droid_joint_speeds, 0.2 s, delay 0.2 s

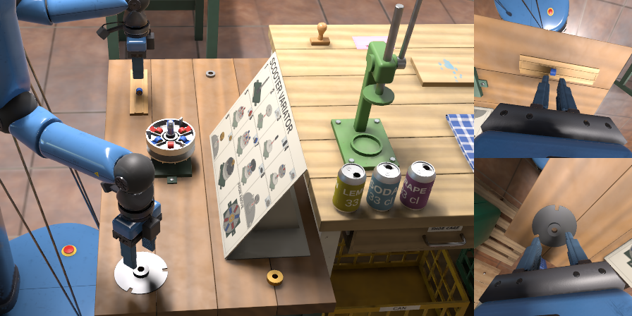R joints 40 -5 103 0 -97 0, 327 -427 71, 0 0 -100, 65 76 0, 48. L joints -2 -17 116 0 -99 1, 332 208 85, 0 0 -100, 2 100 0, 19. Torso joints 830. Base. Camera 357 -1367 1169, 12 74 -66, 99 -12 6

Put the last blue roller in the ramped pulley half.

[0.00, 0.00, 0.00, 0.00, 0.00, 0.00, 0.48, 0.02, 0.02, -0.37, 0.00, 0.35, 0.22, 0.78, 0.000, 0.000, 0.000, 0.00]
